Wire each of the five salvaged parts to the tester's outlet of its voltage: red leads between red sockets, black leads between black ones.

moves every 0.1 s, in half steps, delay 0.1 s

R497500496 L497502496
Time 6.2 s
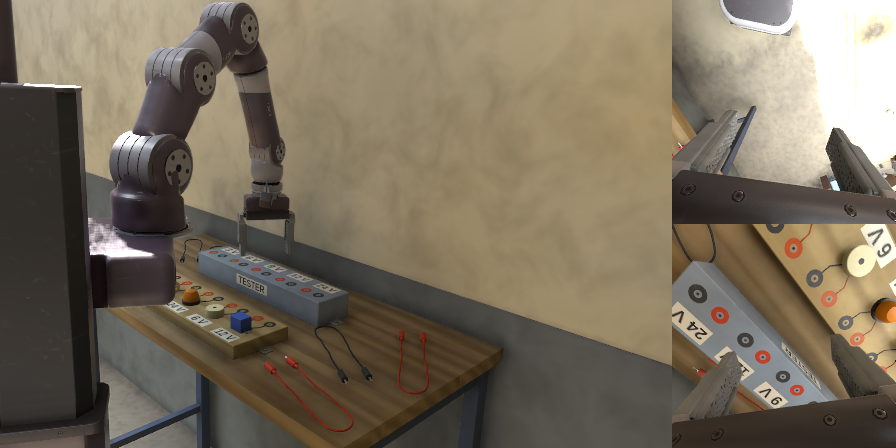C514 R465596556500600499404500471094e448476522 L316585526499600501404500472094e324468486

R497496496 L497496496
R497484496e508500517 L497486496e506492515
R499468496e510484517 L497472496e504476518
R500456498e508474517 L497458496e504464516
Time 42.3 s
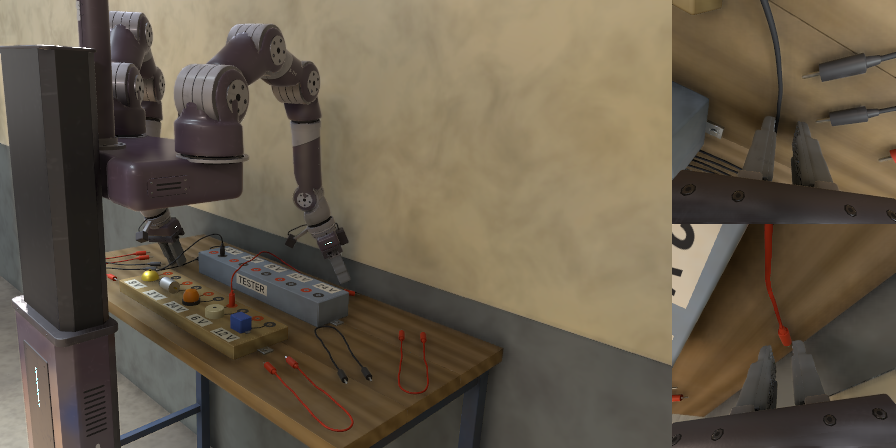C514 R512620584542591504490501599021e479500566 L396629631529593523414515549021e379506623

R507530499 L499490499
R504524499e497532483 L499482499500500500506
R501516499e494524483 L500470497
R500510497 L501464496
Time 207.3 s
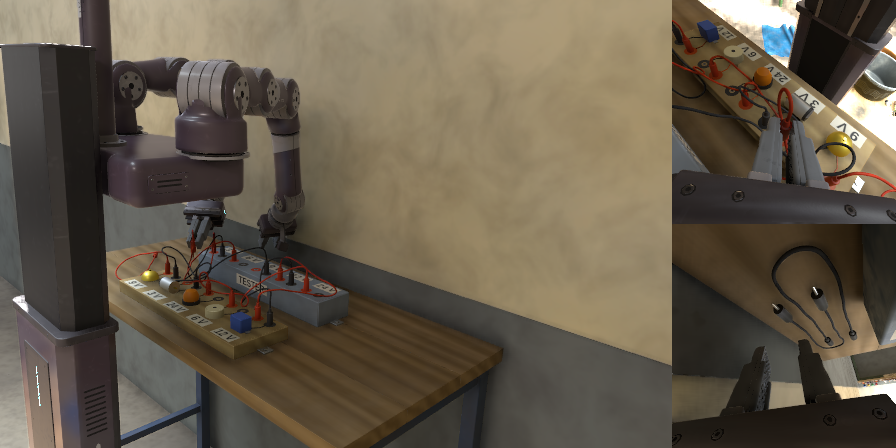C514 R457615640470571563410501456032e468509579 L419602580490557418401502513011e428500633

L500550469
L500558489
L499550496
L494532500
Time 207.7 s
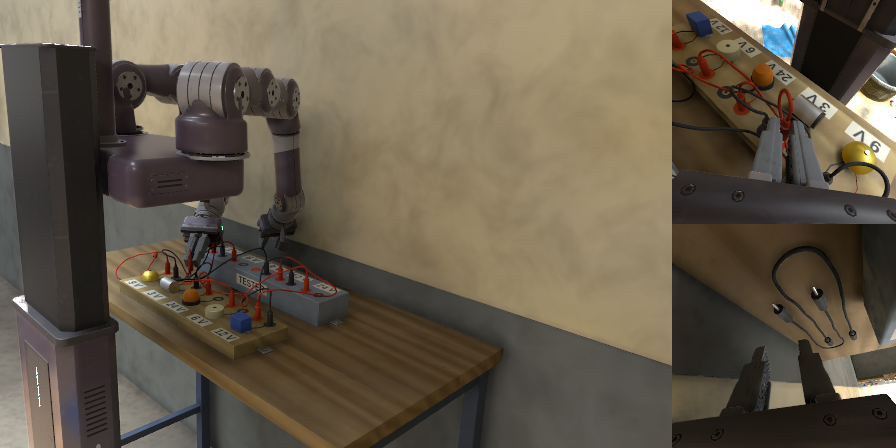C514 R457615640470572563410501456032e468509579 L418613576491556418401502513011e429512631

R499498496 L489514503
L487502504501500499500
L489500503
L493502501
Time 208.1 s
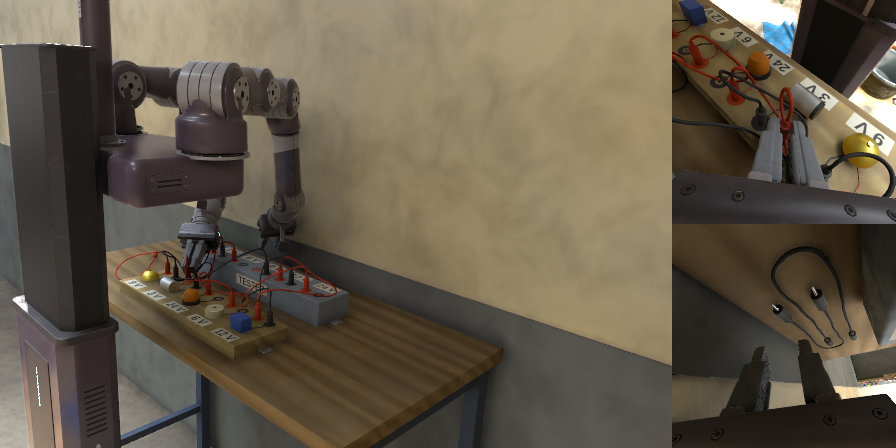C514 R457615640470571563410501456032e468509579 L416615577492557418401503512011e427514633

L499508499
L500508497
hold
R500498497
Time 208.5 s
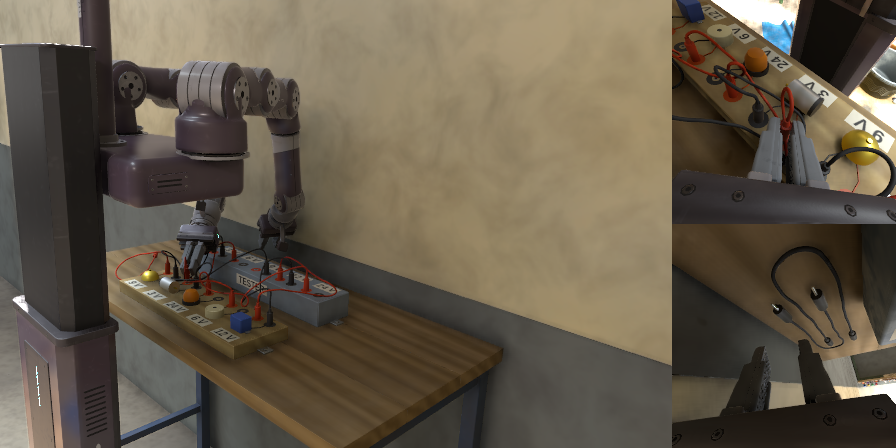C514 R457616640470571563410501456032e468510579 L416616577491557418401503512011e426515633

hold
L500498497
L500490497
L500480497
L501472499
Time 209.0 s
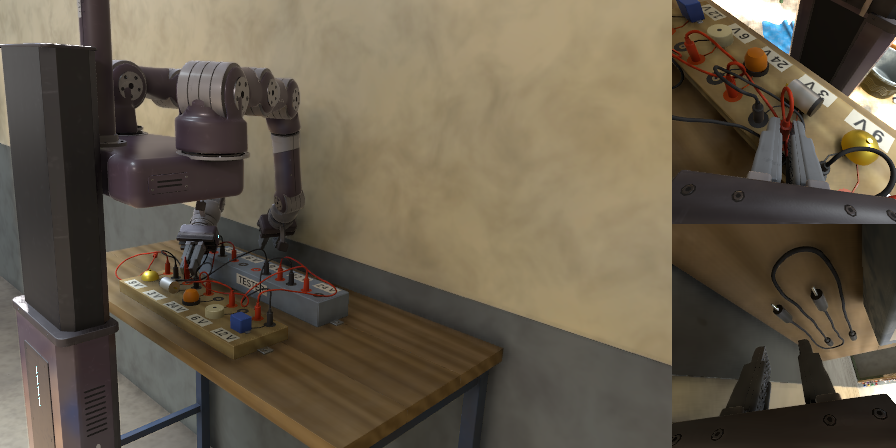C514 R457616640470572563410501456032e468510579 L416615577491557418401503512011e426513633

L501466499
L507444501
L511416503
L516398504
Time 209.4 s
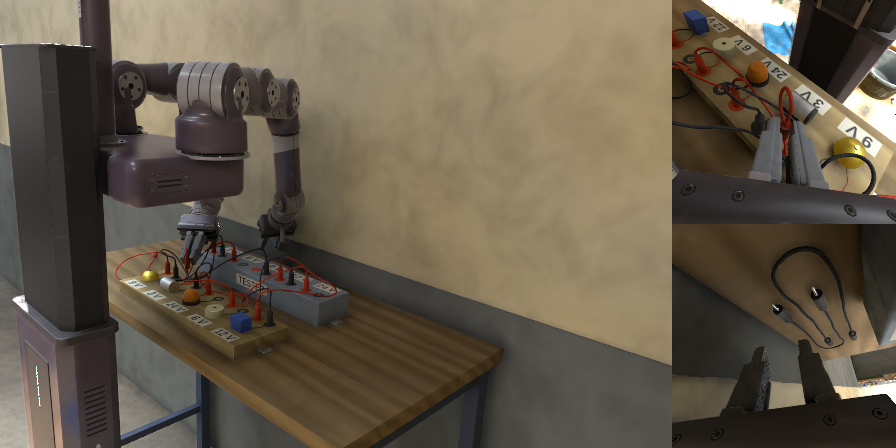C514 R457616640470572563410501456032e468510579 L417607578492557418401503512011e427506634

L523394503
L528396500
L533400499
L551430494
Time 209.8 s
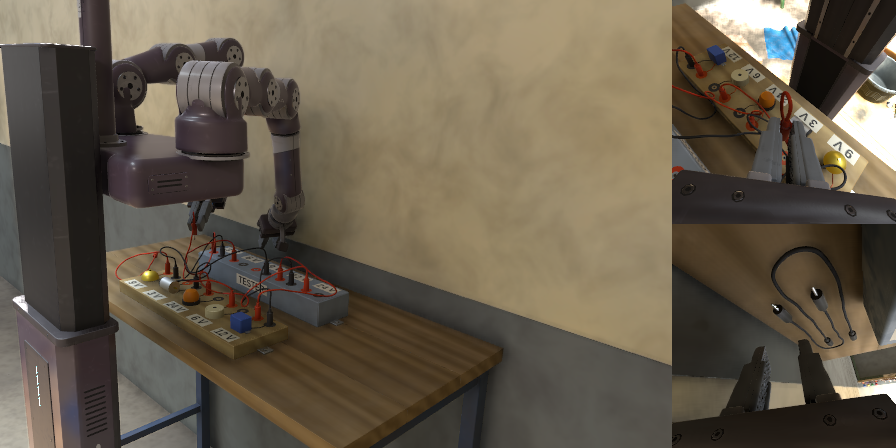C514 R457616640470571563410501456032e468510579 L422583579492558419401503512011e428478627

L571474489
L562528489
L538574493
L517592497
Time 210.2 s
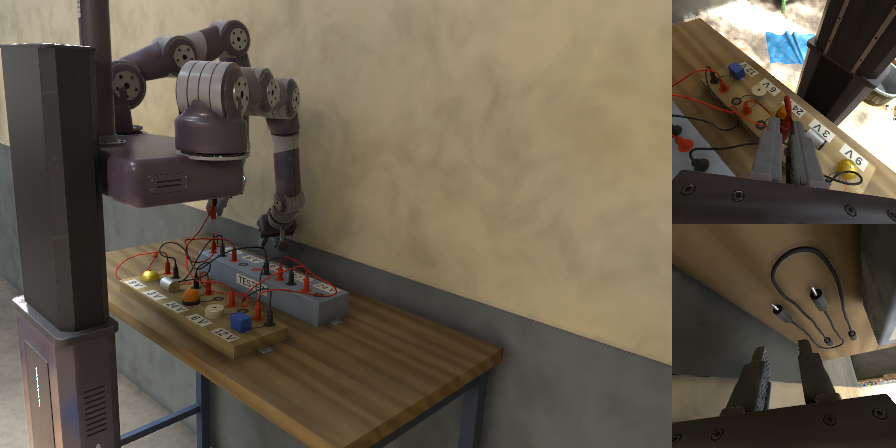C514 R457615640470571563410501456032e468510579 L434582578491557418401503513011e436483622

L504586499
L499566499
L499542499
L486526497
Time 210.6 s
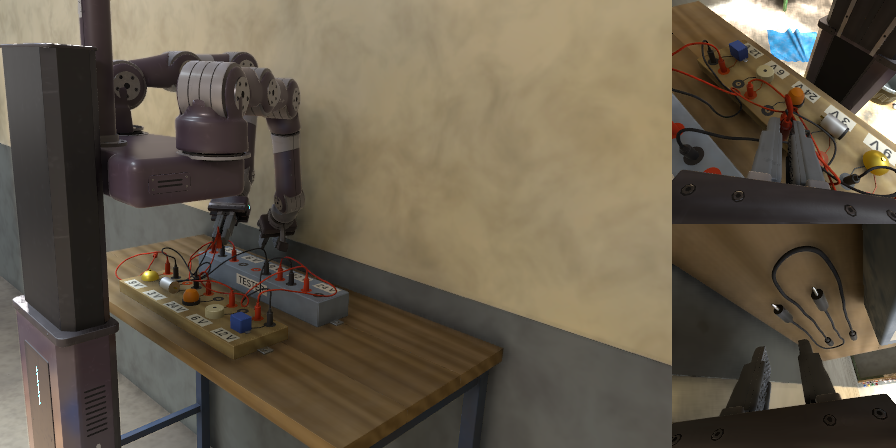C514 R457616640470572563410501456032e468509579 L435598578491556418401503513011e438498624

L467520496
L448514496
L436510496
L436510496
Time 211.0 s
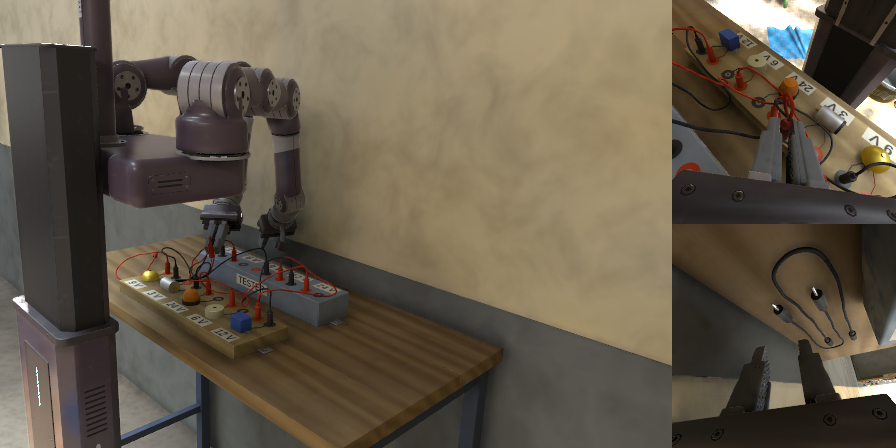C514 R457616640470571563410501456032e468510579 L427602578492557418401503512011e432501629

L442510493
L459520496
L477536497
L490544499
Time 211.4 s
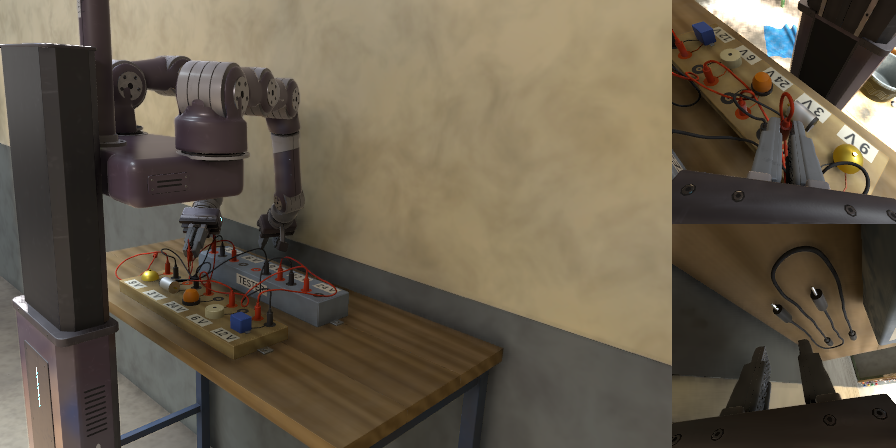C514 R457616640470572563410501456032e468510579 L417607577492556418401503512011e427507633

L497544497
L500534497
L500522497
L500512500
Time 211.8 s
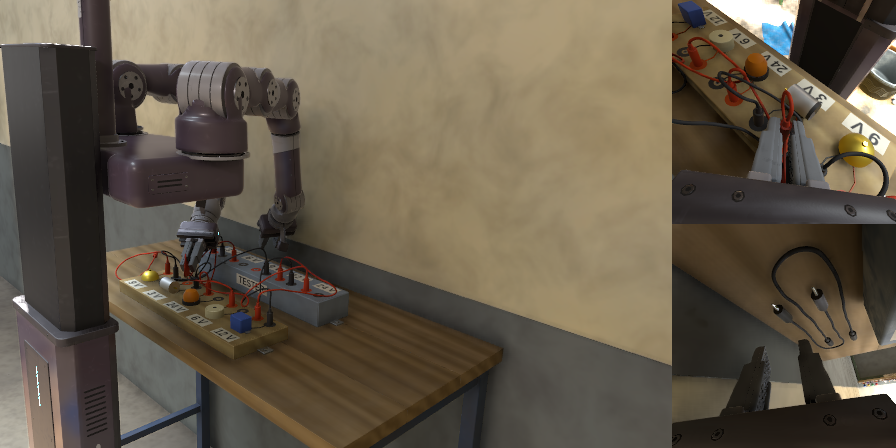C514 R457616640470572563410501456032e468510579 L416615577491556418401503513011e426514633

hold
L500498497
hold
hold
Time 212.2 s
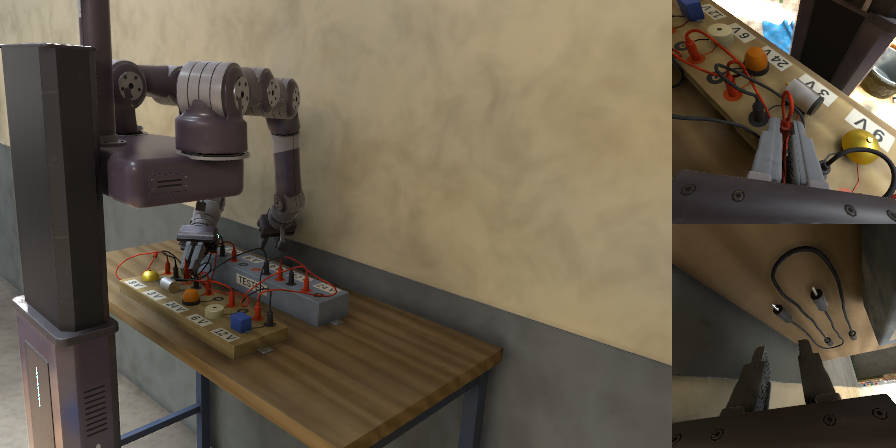C514 R457616640470572563410501456032e468510579 L416616577491557418401503512011e426515633

hold
L500494497
L500490497
L500492497
hold
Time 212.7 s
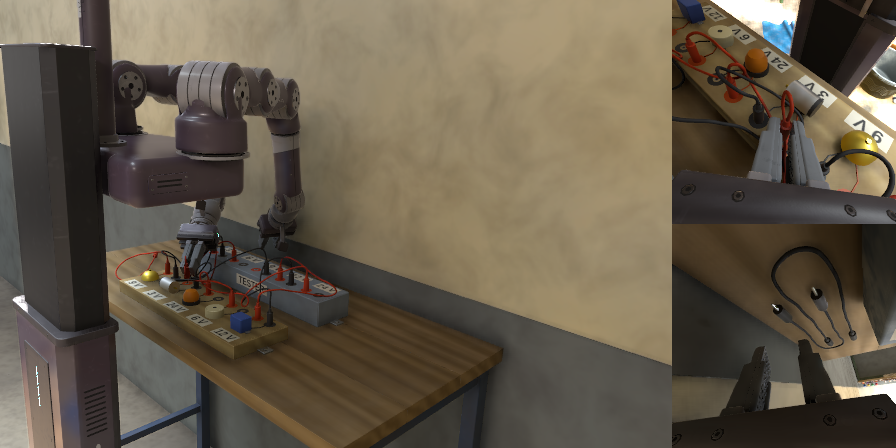C514 R457616640470571563410501456032e468510579 L416615577491557418401503512011e426514633

L508498497
L518500496
L524500496
L524498496
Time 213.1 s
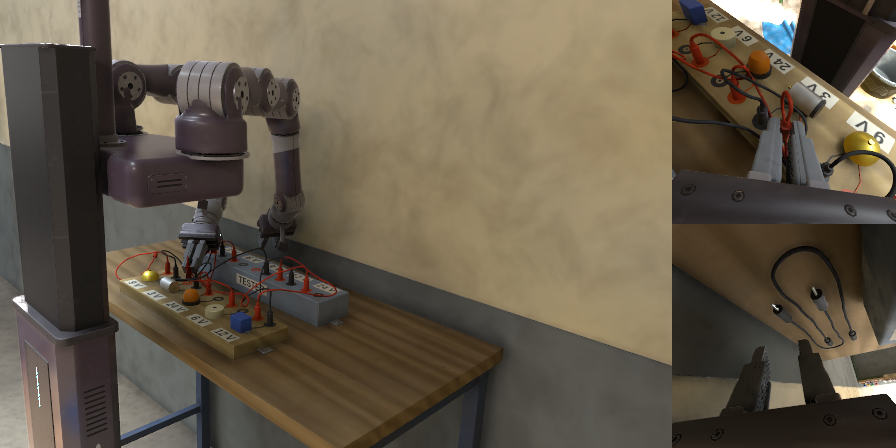C514 R457616640470572563410501456032e468510579 L418615577491557418401503513011e428514632

L514498497
L501496499
L484492499
L470488499
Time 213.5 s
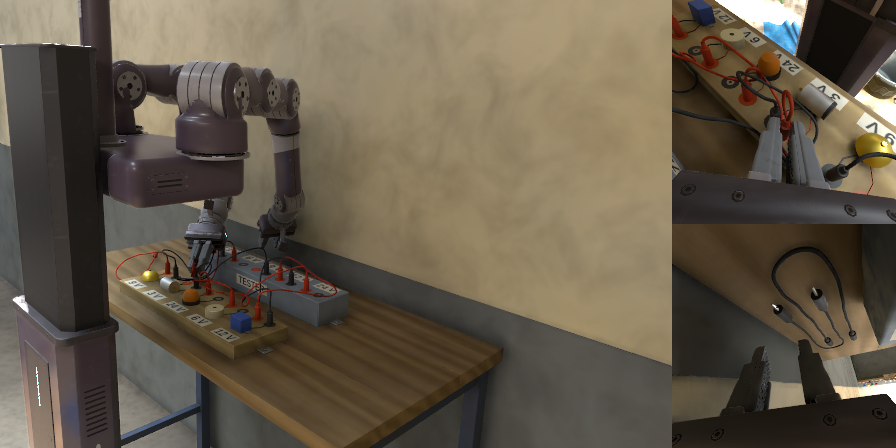C514 R457616640470571563410501456032e468510579 L420615577491557418401503512011e429513631

L459486490
L456488479
L459492476
L465494476
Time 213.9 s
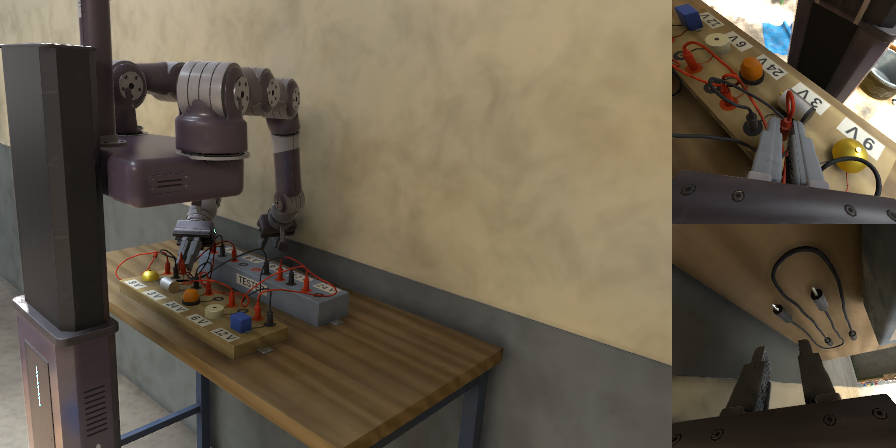C514 R457616640470571563410501456032e468510579 L412612575492557418401503512011e424512635

L479500484
L494504494
L513506501
L527506507
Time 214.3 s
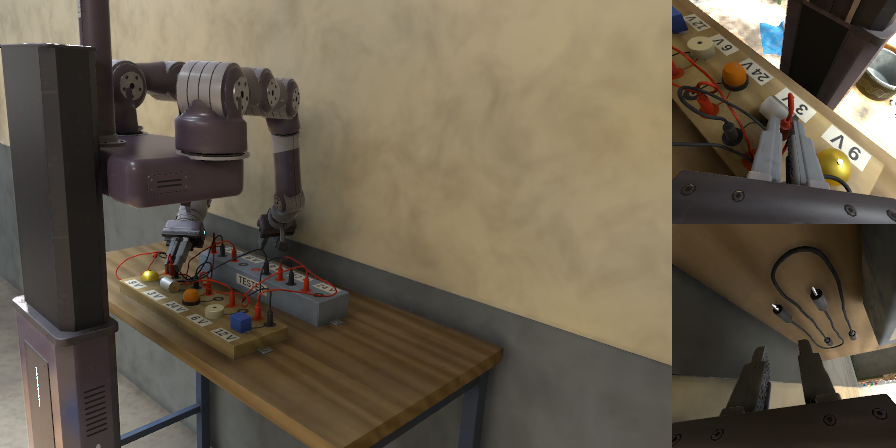C514 R457616640470571563410501456032e468510579 L408613573491557418401503512011e422513635

L534506514
L532506518
L523504517
L511504511
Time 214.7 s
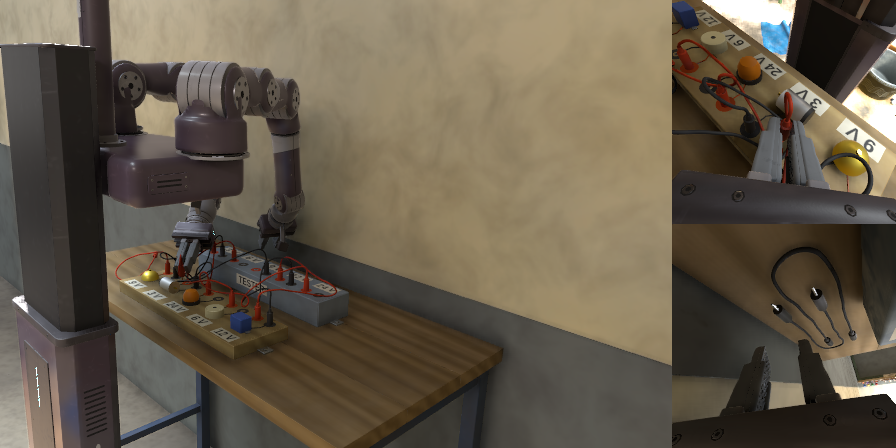C514 R457616640470571563410501456032e468510579 L415614576491557418401503513011e426513633

L506508506
L501510499
L500506497
hold
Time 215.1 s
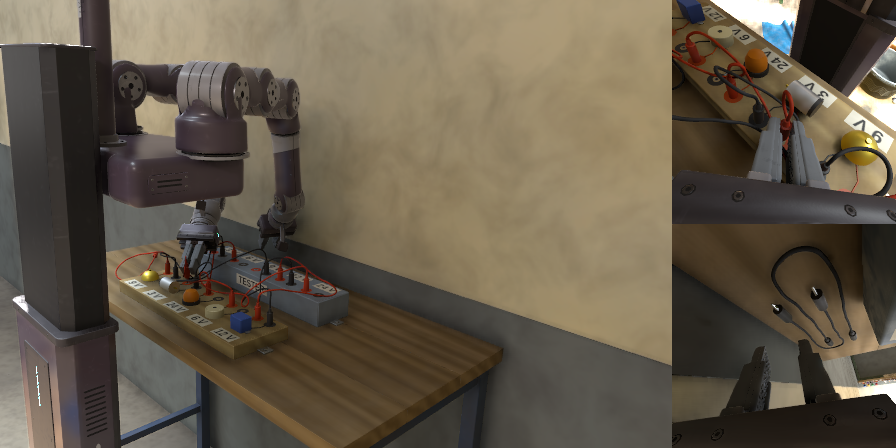C514 R457616640470572563410501456032e468510579 L416616577491557418401503512011e426515633

hold
hold
L500496497
L500492497
L506494500507500499500
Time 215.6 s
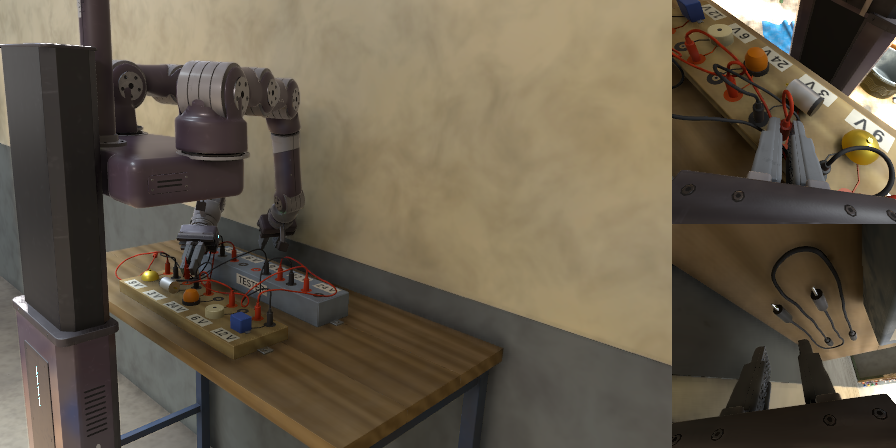C514 R457616640470572563410501456032e468510579 L416616577491557418401503512011e426515633

L510496504516500499500
L514498506521500499500
L520498506523500497500
L523500506521500496500
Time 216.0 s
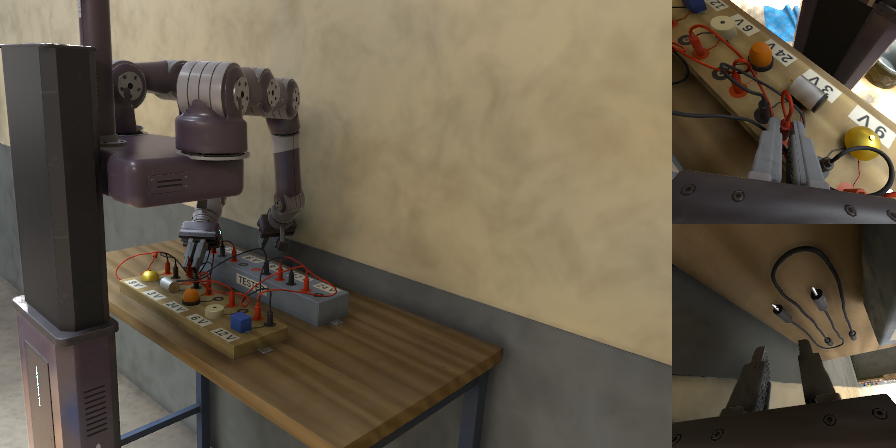C514 R457616640470572563410501456032e468510579 L418615579492566425401503513011e430508630

L523502509520500497500
L520506509514500497500
L516508504510500499500
L508506503
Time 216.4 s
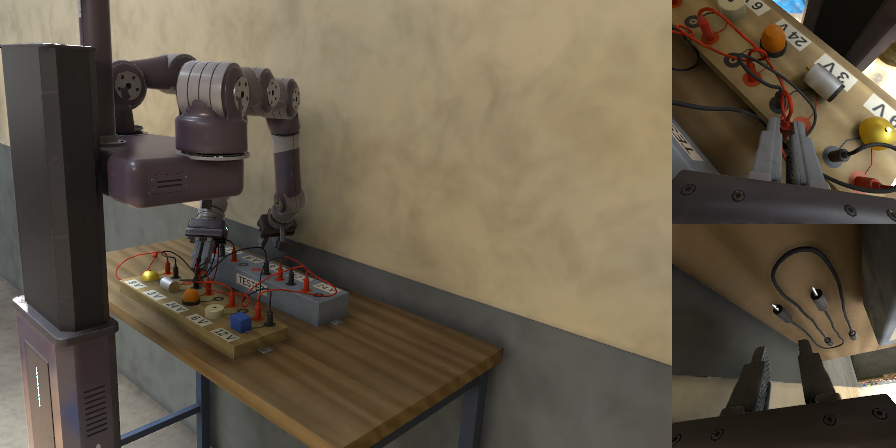C514 R457616640470571563410501456032e468510579 L423616581493575434401503513011e434505627

hold
L497492497497500500500
L489482494493500501500
L479484490486500503500
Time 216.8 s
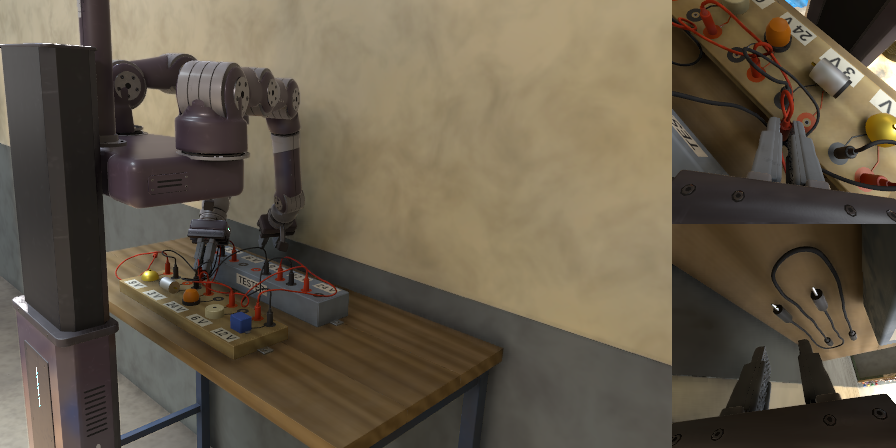C514 R457616640470571563410501456032e468510579 L423616581493575434401503513011e433504627

L475492486480500503500
L475498486477500503500
L476500487477500503500
L482502487480500503500
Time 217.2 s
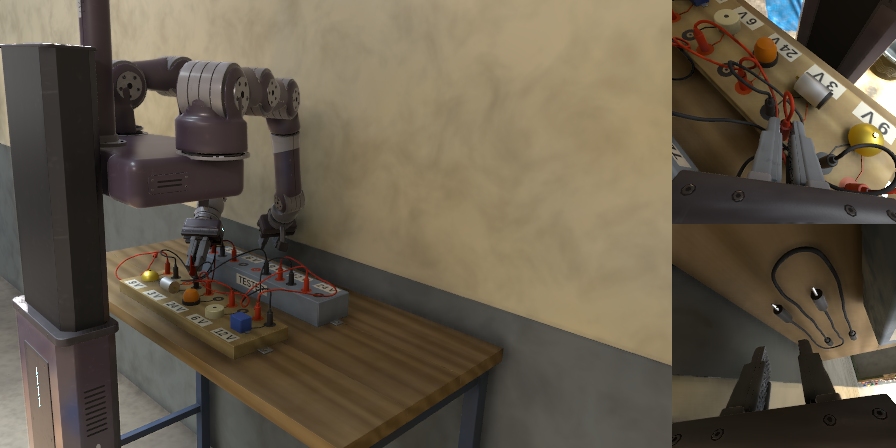C514 R457616640470571563410501456032e468510579 L419615579492566425401503513011e429508631

L490502487484500501500
hold
L499500496
L500504497
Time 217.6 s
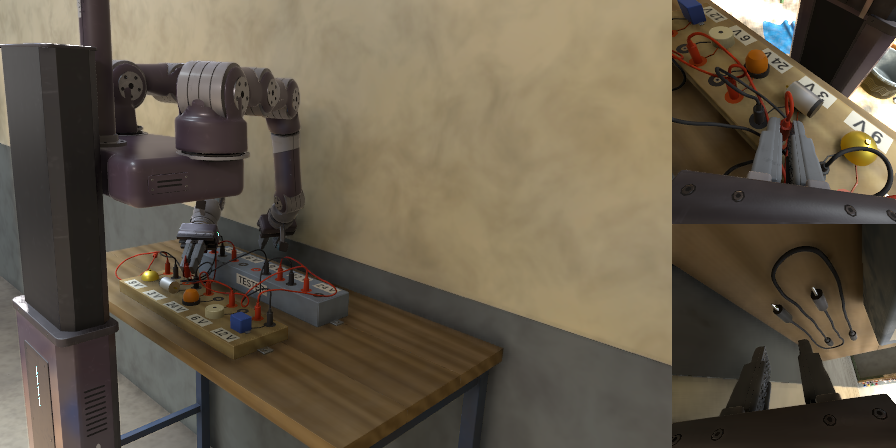C514 R457616640470572563410501456032e468510579 L416615577492557418401503512011e426514633

L500506497
L500504497
hold
hold
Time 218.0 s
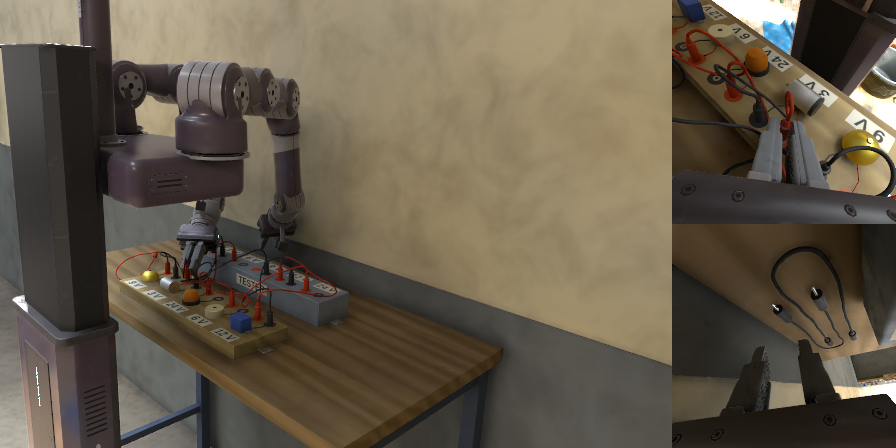C514 R457616640470572563410501456032e468510579 L416616577492557418401503512011e426515633

L500508497
L500514497
L500518497500500500500
L500520497
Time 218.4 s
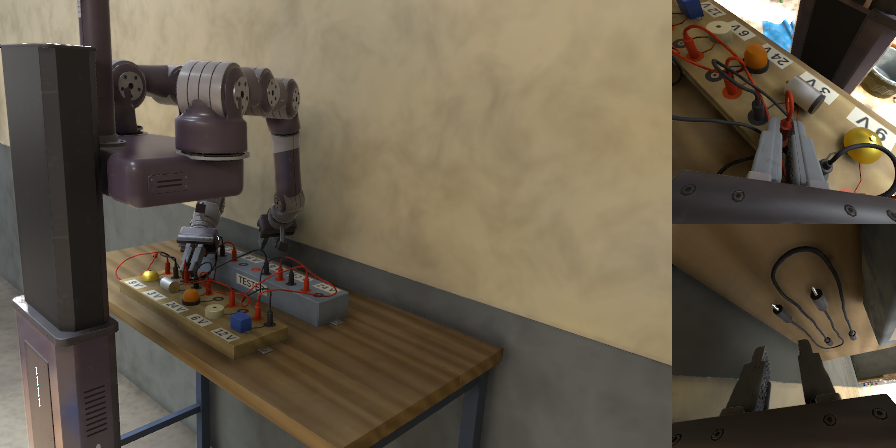C514 R457616640470571563410501456032e468510579 L416618577491556418401503512011e426517633

L500518497
hold
L500514497
hold
L500508497
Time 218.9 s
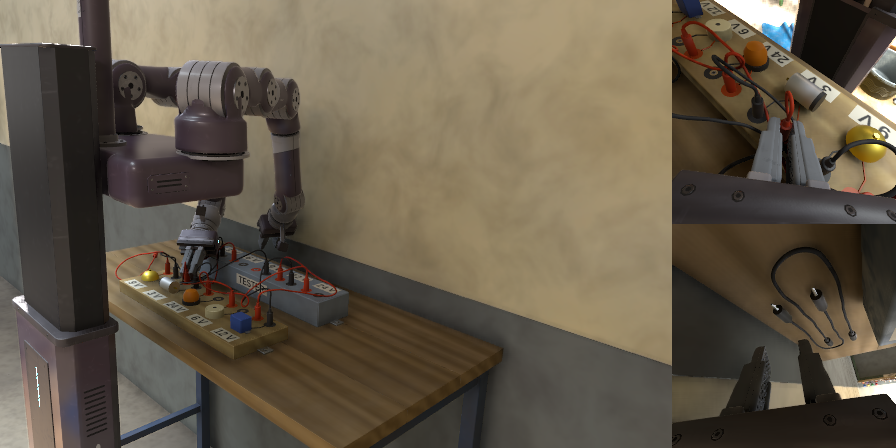C514 R457616640470571563410501456032e468510579 L416619577491555417401503512011e425519633

L500506497
hold
hold
R503484492500500500496 L500502497503500500510
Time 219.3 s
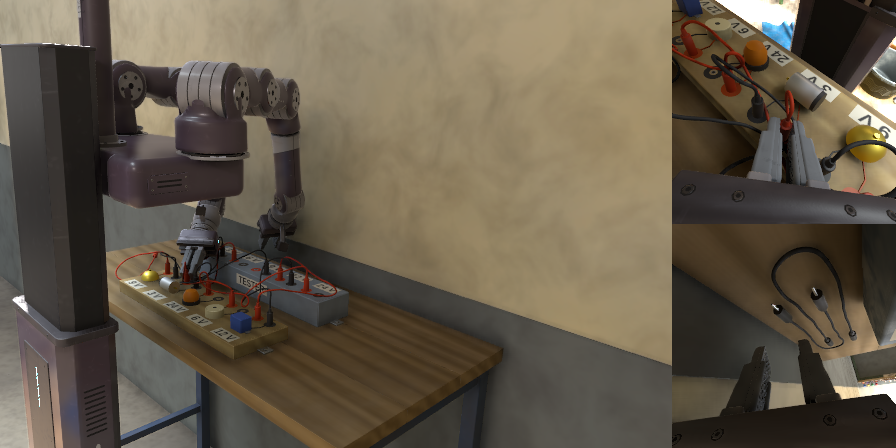C514 R457616640470571563410501456032e468510579 L416619577491556418401503512011e425519633

R504470484497500500500 L500500497
R510454473496500499500
R516444462494500497500 L501498499
R521434448494498497500 L503490508
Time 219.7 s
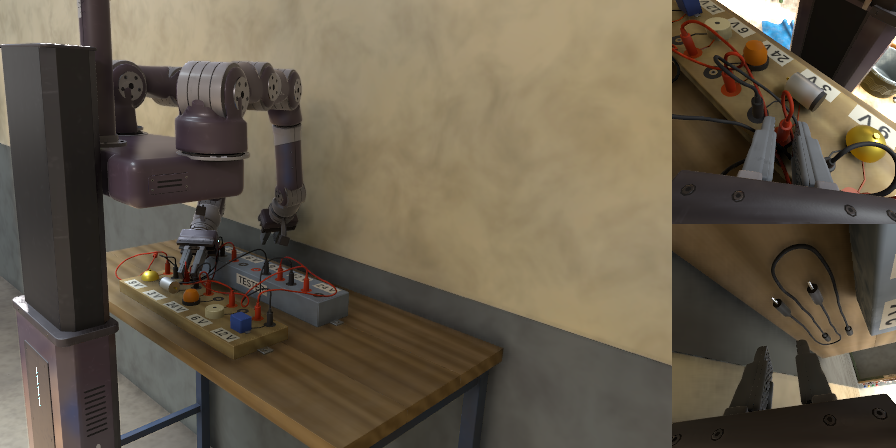C514 R458610637471573562410501456028e469503579 L416619577491556418401503513021e426518633

R526428435494498497500 L504478518500500500506
R530426425494500497500 L504462530
R533428417493500499500 L501452535501500501500
R534434415493498499500 L499454527504500501500
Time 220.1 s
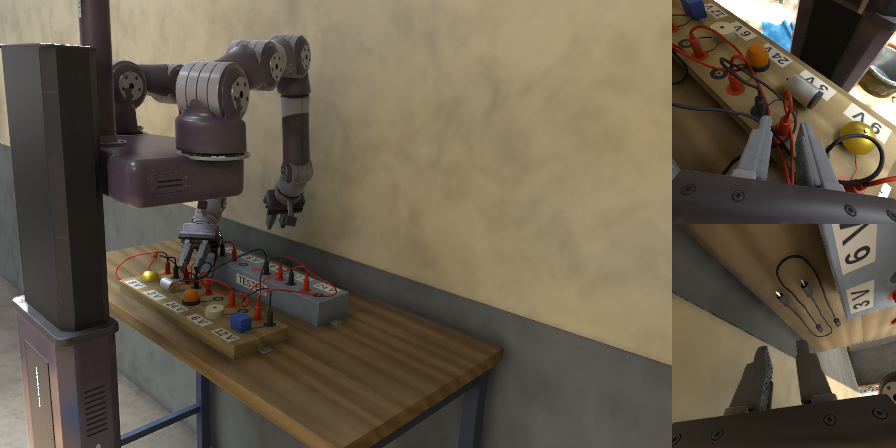C514 R464595624473576559410502456028e474484574 L416615582491557418401503512027e424513634

R534442415493498499500 L494460517508498500500
R534450415493500496500 L487456518518496501500
R534460415493500496500 L480446528530496501500
R533472417493498499500 L470442541535494501500
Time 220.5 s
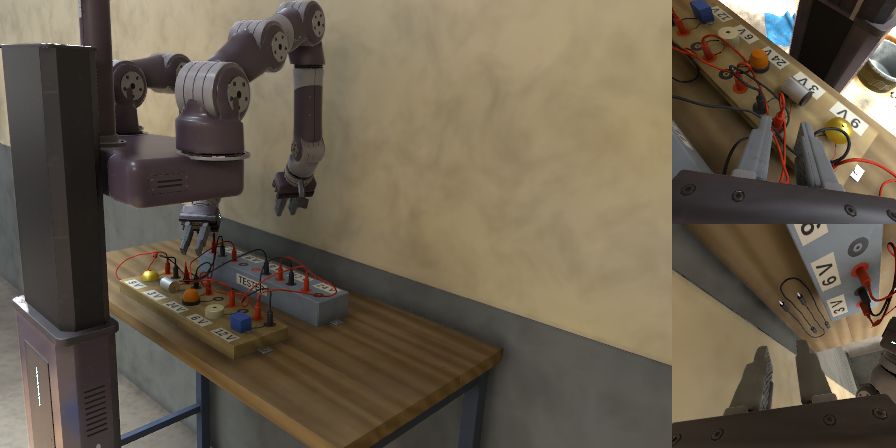C514 R472581605475579555410502456028e483466560 L415603588493565424401501510027e420494636

R533484417493498499500e544476459 L465442549535494501500
R534494415493500499500e547484459 L459450558534494503500
R534500415493500496500 L456462564535494504500
R534502415493500496500 L455476565537494503500
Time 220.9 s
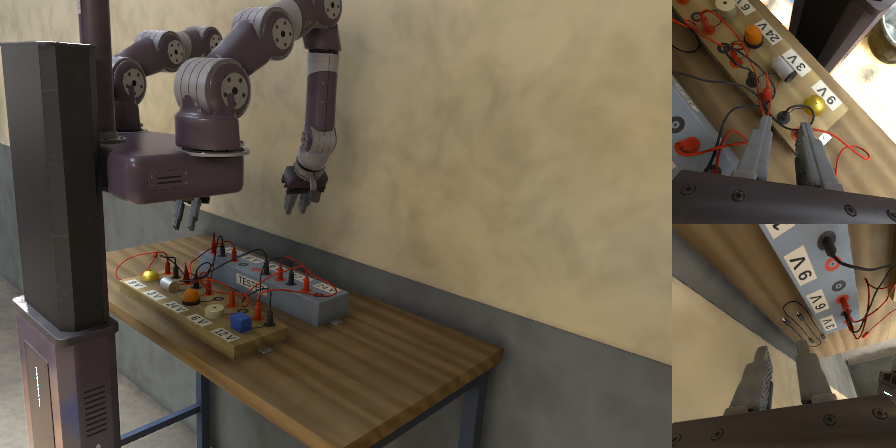C514 R479578589475582552410501456028e490462553 L408593598496581441400499506027e412477636

R534500415492500497500 L455484565537494503500
R536502414493500499500 L455494565537494503500
R536502414494500497500 L456502564537494503500
R534502415493500496500 L456512564537494503500
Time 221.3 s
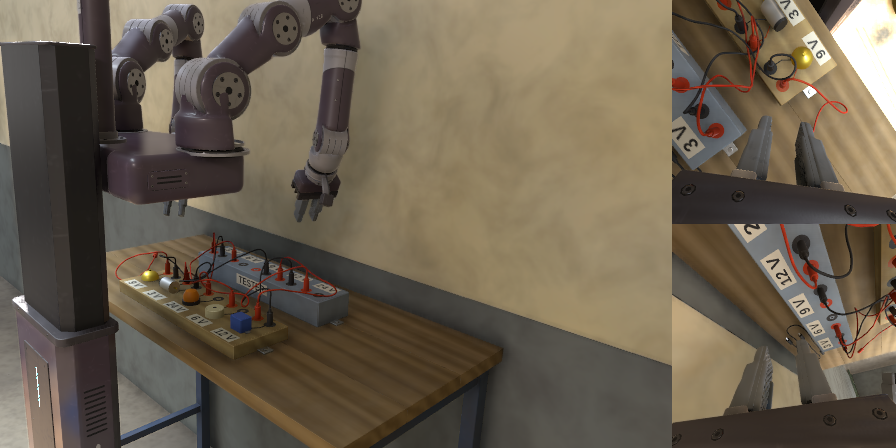C514 R487578569477585548410500456028e501460538 L397589615497595468400497499027e397465635

R534502415492500497500 L455520562538494504500
R536502417492500497500 L455530562538494504500
R536502417493500496500 L455540559538494501500
R534502415493500496500 L456548558538494501500
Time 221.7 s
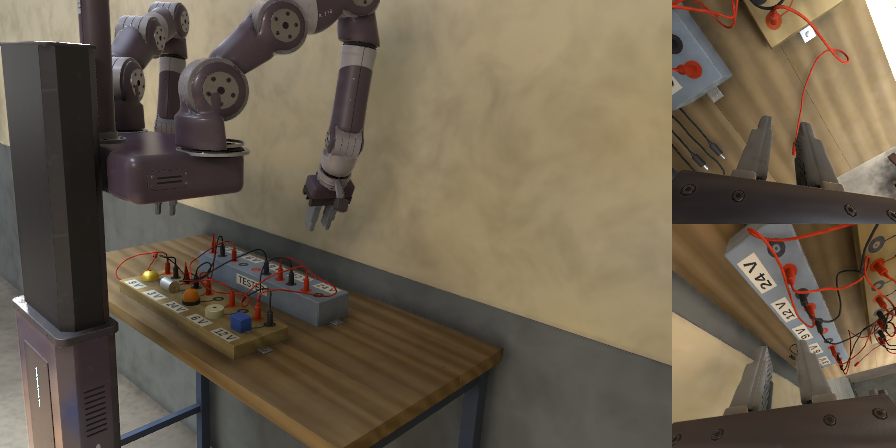C514 R495578552479587544410500456028e508459523 L387594629496600494400496493027e388469638

R534500415492500497500 L460552556538494501500
R533500419492500497500 L465554549538492504500
R531502424492500497500 L470556541538492504500
R527502434493498499500 L476554532538494501500
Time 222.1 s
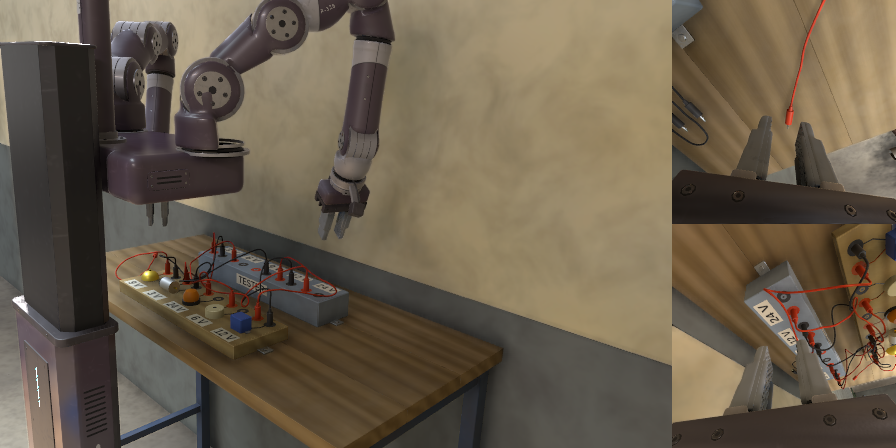C514 R501578537481589541410501456028e510458512 L380604639495598517401497488027e383480642

R523502443494498497500 L480548523537494500500
R517500455493500496500 L486538514530494501500
R514500463493500496500 L490526507521496501500
R509500475494500497500 L496514501
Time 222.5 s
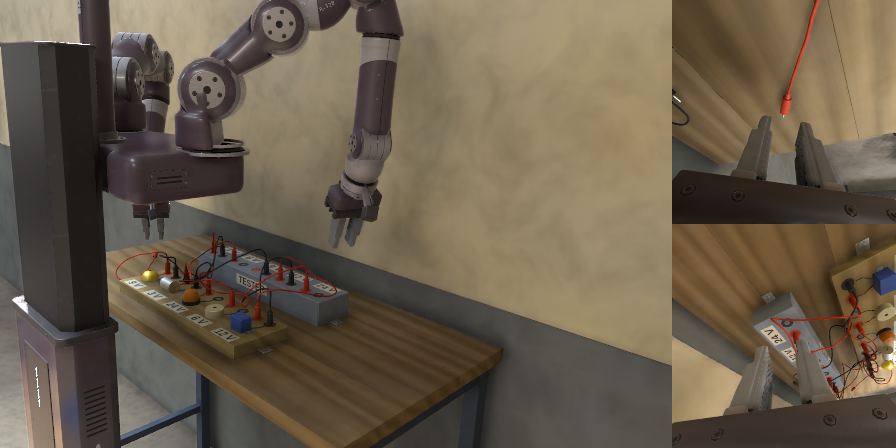C514 R507579524483592536410501456028e511457502 L376615645492591542402500482027e379499645

R506500486496500499500
hold
R500500497
hold
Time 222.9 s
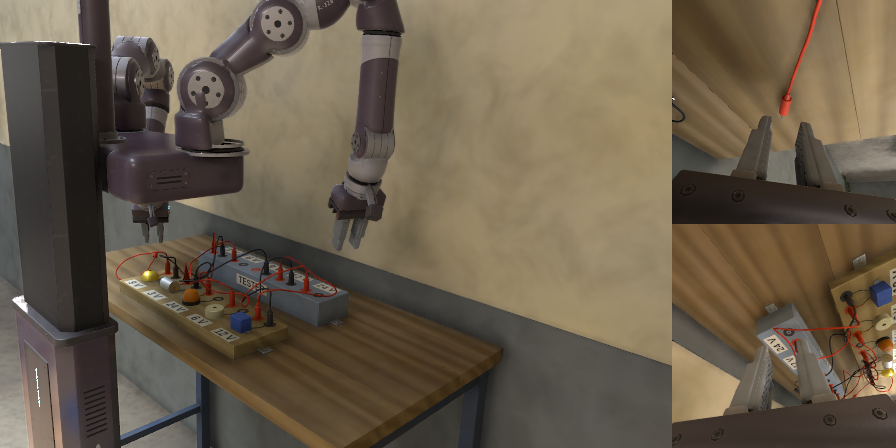C514 R508579522483593534410500455028e511457501 L375616645492589544402500482027e379501645

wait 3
L496500499
R496498499
hold
hold
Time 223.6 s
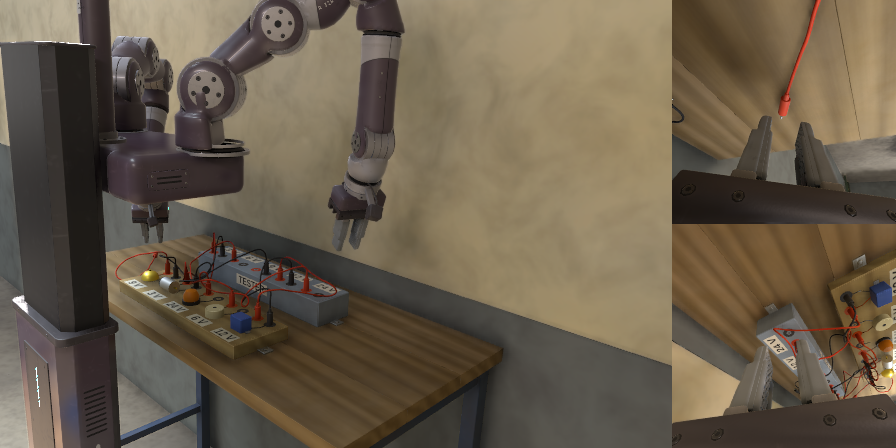C514 R508579522483593534410500456028e511457501 L375616645492589544402500482027e379501645

R499500499
hold
L500506503508500503493
L499520510521500504500
L499532513530500504500
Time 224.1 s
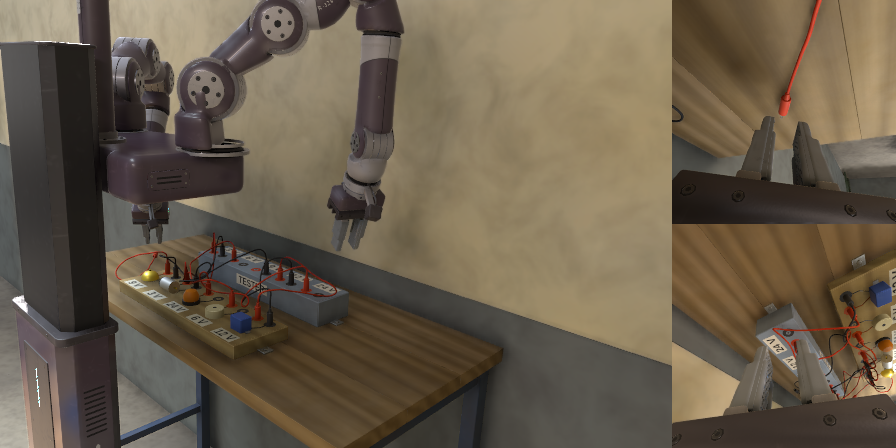C514 R508579522483593534410500455028e511457501 L375618646491587548402500482020e379502645

L497536511534498506500
L497534508531498506500
L499528504524500504500
L499520501517500503500
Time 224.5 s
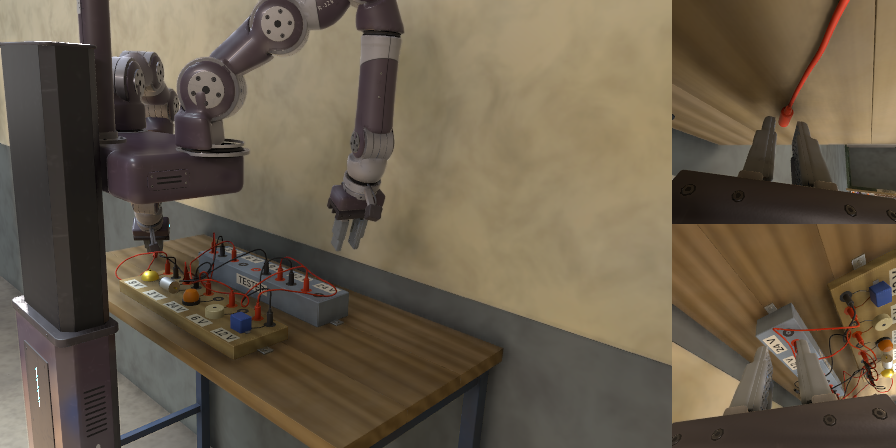C514 R508579522483593534410500455028e511457501 L375626649487573567402500482020e383523641

L499514499
L499508499
hold
hold
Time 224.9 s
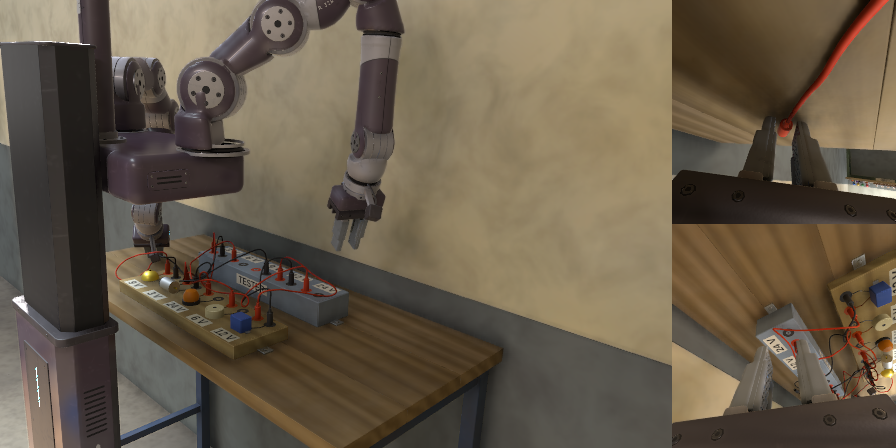C514 R508579522483593534410500455028e511457501 L375628649487570570402500481020e384527640

L499502499500500500480
hold
hold
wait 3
L499490499
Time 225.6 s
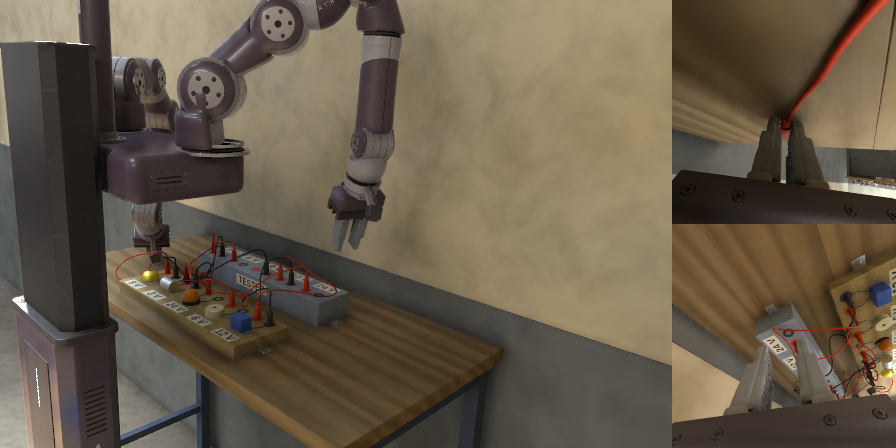C514 R508579522483593534410500455028e511457501 L375628649487570570402500481011e384527640

L499478499497500497500
L501462496492494491500
L507450493486488486500
L514438486480486483500
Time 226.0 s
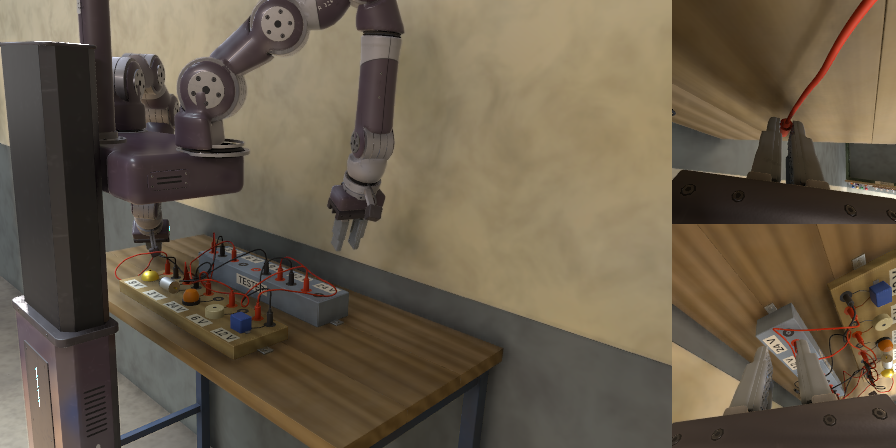C514 R508579522483593534410500455028e511457501 L375622648488574567402503478011e384517642

L524430479479486482500
L535424468479484479500
L545420460479484479500
L551418455477484480500
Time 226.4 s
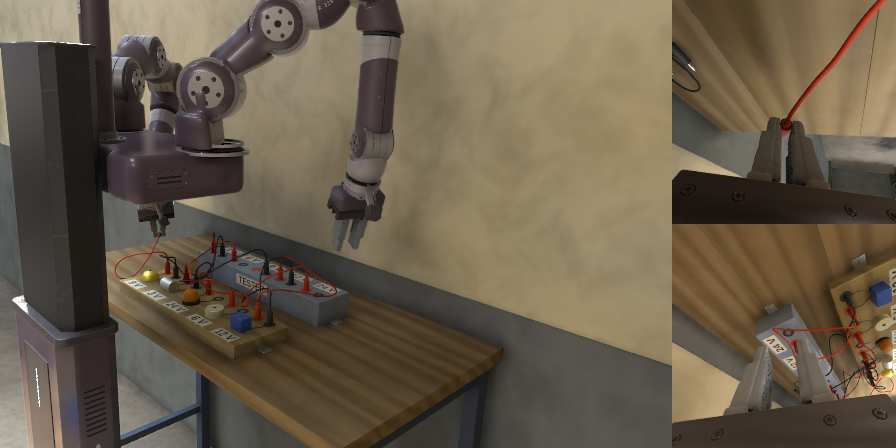C514 R508579522483593534410500455028e511457501 L382607643493584553407513466011e391494642

L557418449477484480500
L558420448477486480500
L558422448477486480500e537382427
L558426448479484479500e523384410
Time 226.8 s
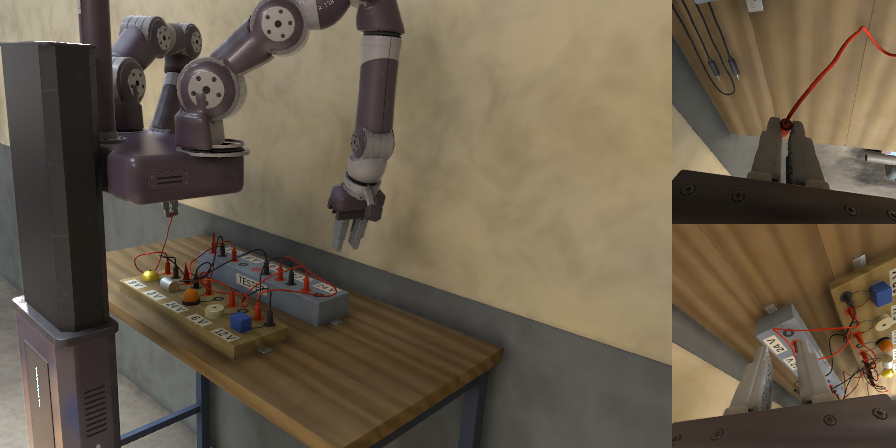C514 R508579522483593534410500455028e511457501 L393592634499591540413519455011e401475635

Re496500501 L559430446479484479500e510394397
Re501500501 L559436446477484480500e499408397
L561444448476486479500e490426405
Re499500501 L561452448476486479500e486444418
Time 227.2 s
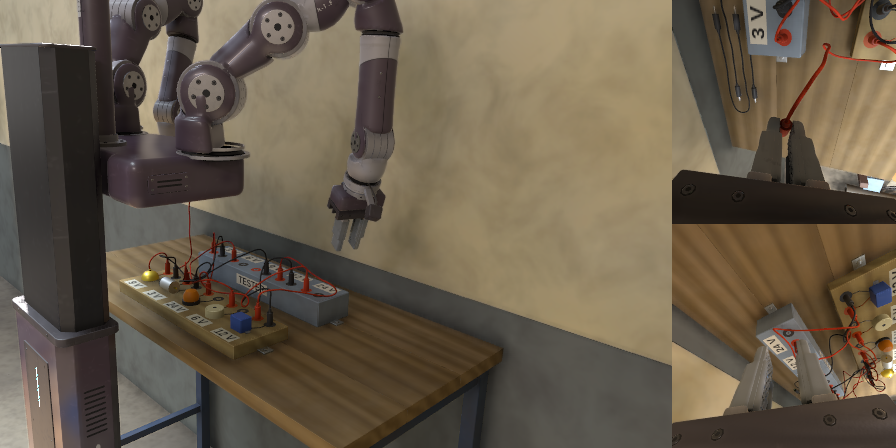C514 R508579521483593534410500455028e510457501 L406577622509596527422523442011e404453614

L559458449476484479500e492458435
L558468451477484480500e501472459
L558478448479486479500e513484476
L559488446477486477500e523496489
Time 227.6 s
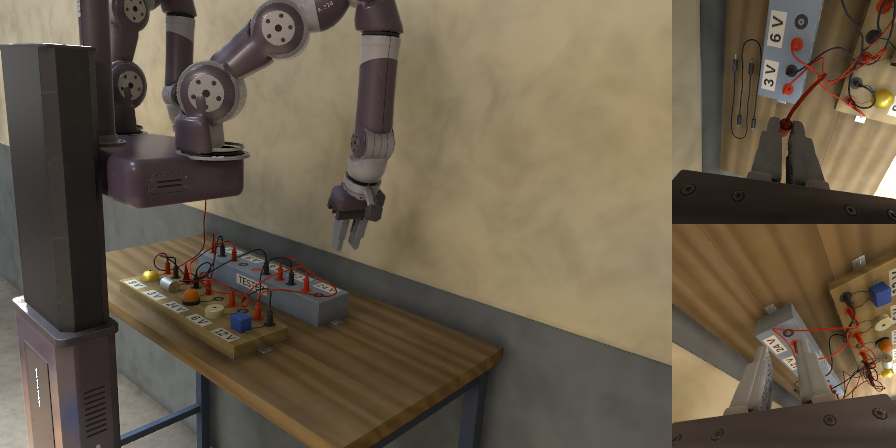C514 R508579521483593534410500455028e510457501 L420567610522597511434523428011e404442598

L561498445476484479500e527508496
L558506448476484479500e535520504
L554514452477484477500
L548524458477484477500
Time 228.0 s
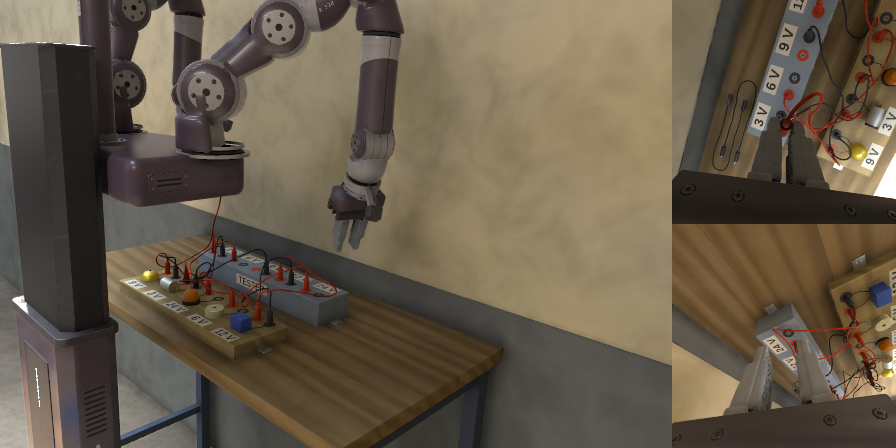C514 R508579521483593534410500455028e510457501 L433567599536593499447520418011e411445598

L540534463477486477500
L531544469477486477500
L524550476477484477500
L516554484479484479500
